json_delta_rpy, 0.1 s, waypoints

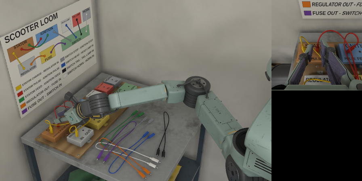R 942 129 89, 81 15 -57, 18 -98 0, 20. Base. Camera 67 708 892, 53 -64 -56, -77 -64 -1

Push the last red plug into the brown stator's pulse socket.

{"arm": {"position": {"x": 8.6, "y": 0.6, "z": -6.2}, "rotation": {"roll": -0.7, "pitch": 0.5, "yaw": 0.1}}, "base": {"forward": -0.2, "left": 0.5, "turn_left": 0.0}}
